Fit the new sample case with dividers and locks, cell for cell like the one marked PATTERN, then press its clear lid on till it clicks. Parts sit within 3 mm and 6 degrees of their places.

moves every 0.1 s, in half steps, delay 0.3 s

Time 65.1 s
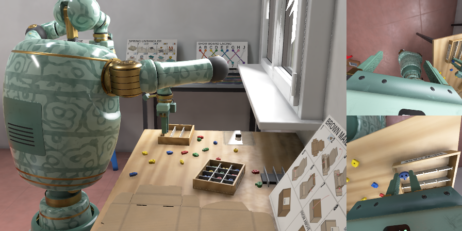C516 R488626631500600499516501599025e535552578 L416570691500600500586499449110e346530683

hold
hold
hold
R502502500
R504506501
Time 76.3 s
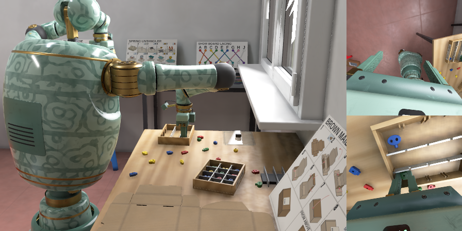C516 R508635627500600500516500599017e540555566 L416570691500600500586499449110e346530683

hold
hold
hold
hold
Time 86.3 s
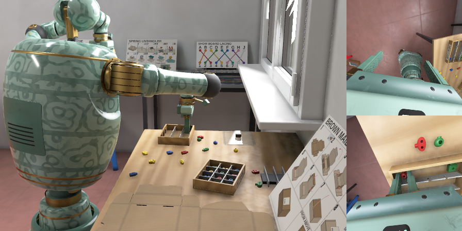C516 R512635656500600500489500401016e530568586 L416570691500600500586499449110e346530683

R500496500
R498496500500502498500
R498500500500504498500
R498502500
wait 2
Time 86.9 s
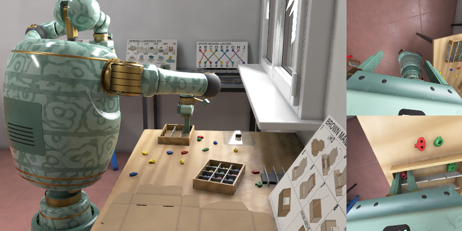C516 R512635656500600500488500401016e530567586 L416570691500600500586499449110e346530683

hold
R500500500
R500502500500500500504
hold
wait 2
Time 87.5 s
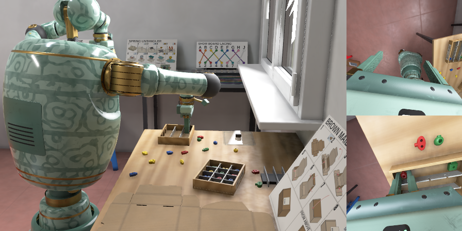C516 R512635656500600500487500401016e529567587 L416570691500600500586499449110e346530683

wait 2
R500482498
R500462498
R505438493500504500500
R514428482500514500500
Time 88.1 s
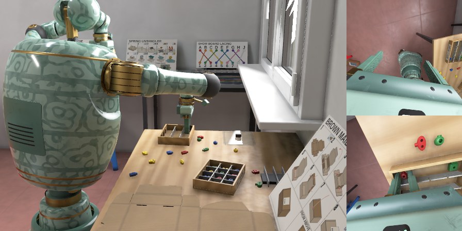C516 R512635656500600500487500401020e529568587 L416570691500600500586499449110e346530683

R540454452500538500500
R566490421498562500509
R581510404498574502500
R582512401500574502500
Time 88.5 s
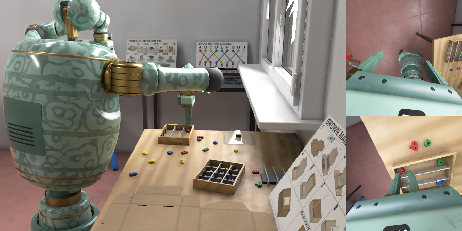C516 R514623654501600500479500402020e532562584 L416570691501600500586499449110e346530683

R576510409500568500500
R566508419500562498500
R550506441498546500500
R534504459498530500500
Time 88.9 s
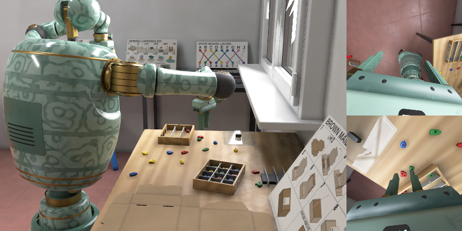C516 R531625634499600500433500426029e539563565 L416570691500600500586499449110e346530683

R516502480500514500500
hold
hold
hold
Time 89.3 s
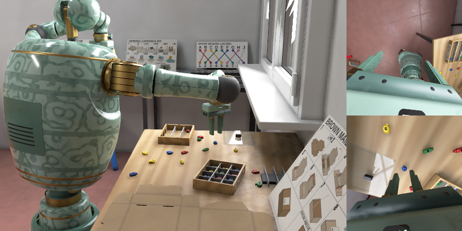C516 R541626623499600500414499449029e541563551 L416570691500600500586499449110e346530683

hold
R498510500
R497524503
R495536503
R495542503500500498500
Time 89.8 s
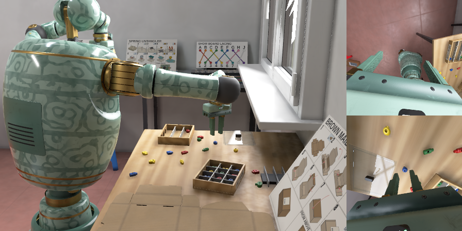C516 R541626623500600500414500450029e541563550 L416570691500600500586499449110e346530683

R496538501
R498528500
R500514498
hold
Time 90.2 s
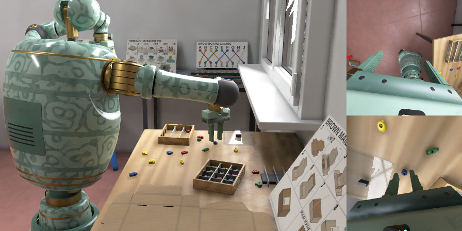C516 R540634624500600500414500450029e541566552 L416570691500600500586499449110e346530683

R500498500
hold
R500498500500500500485
hold
hold
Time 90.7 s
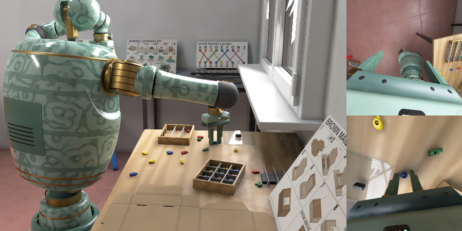C516 R540637624500600500414500450029e540568552 L416570691500600500586499449110e346530683

hold
hold
R500498498500500500497
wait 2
R498500500
R498492500
R500476500
R495454503500496500500
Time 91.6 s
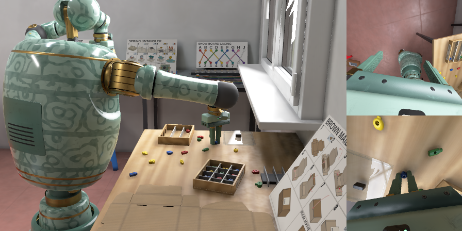C516 R540637624500600500414500450016e540568552 L416570691500600500586499449110e346530683

R483436508500492500500
R458440522500478500500e503470522
R423468540498460500500
R399492554498448500500
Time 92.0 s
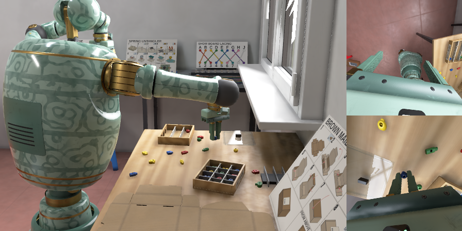C516 R539630625500600500415500448016e541566552 L416570691500600500586499449110e346530683

R393502559500444502500
R393502559500442502500
R392500557500442500500
R396500555500446500500
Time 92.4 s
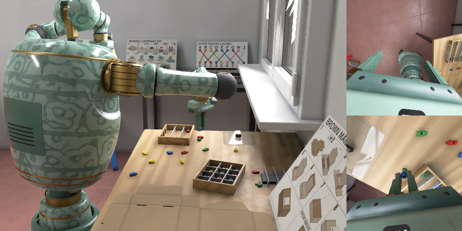C516 R523624633500600500434500425016e540563561 L416570691500600500586499449110e346530683

R407500550500452502500
R427504539500460502500
R450508526502472500500
R473508514502486500500
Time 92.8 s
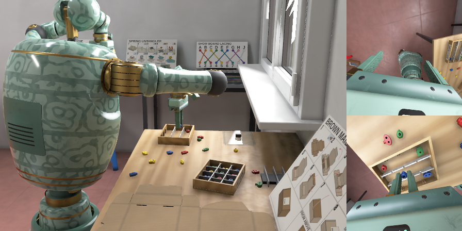C516 R500625645501600499469500405016e534563579 L416570691500600500586499449110e346530683

R489504505
hold
hold
hold
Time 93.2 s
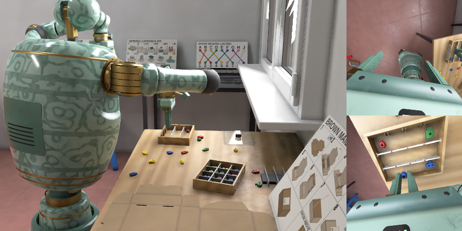C516 R491626650501600500486500401016e529564588 L416570691500600500586499449110e346530683

hold
R500506498
R500516498
R500528498
R500538498
R500534498
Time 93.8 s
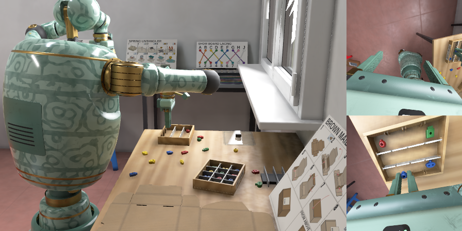C516 R491627650500600500486500401016e529565588 L416570691500600500586499449110e346530683

R500524498
R500512498
hold
hold
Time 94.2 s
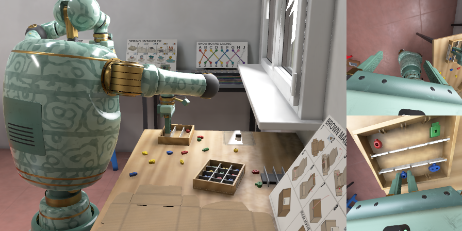C516 R491634650500600500486500401016e528569588 L416570691500600500586499449110e346530683

hold
R498500500500500500504
hold
hold
hold
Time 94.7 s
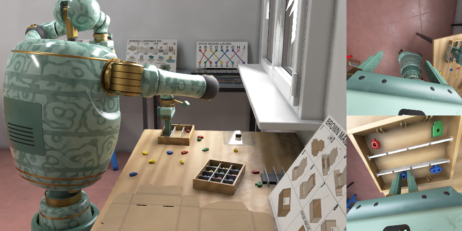C516 R491635650500600500486500401016e528570588 L416570691500600500586499449110e346530683

hold
hold
R500484498
R500468498
R500446498500502500500
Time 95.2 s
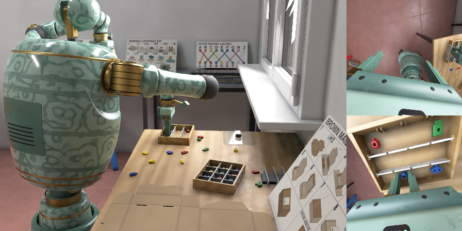C516 R491635650500600500486500401020e528570588 L416570691500600500586499449110e346530683

R496434491500504500500
R482448457500512500500
R466476422500520500519
R458496399498526500500
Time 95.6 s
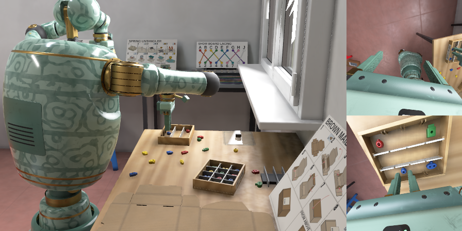C516 R491627649500600500485500401020e529566588 L416570691500600500586499449110e346530683

R458504395498528500500e520512452
R459506403498526500500e515512460
R464504416498522500500
R473504436498518500500
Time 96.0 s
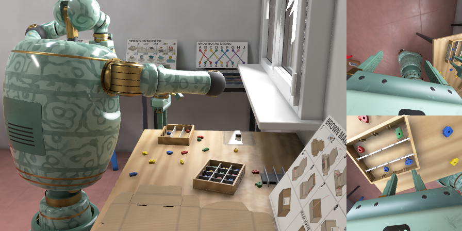C516 R484623633501600500471500404039e533564581 L416570691500600500586499449110e346530683

R482502457498512502500
R489502478
R496502491500502500500
R500500498
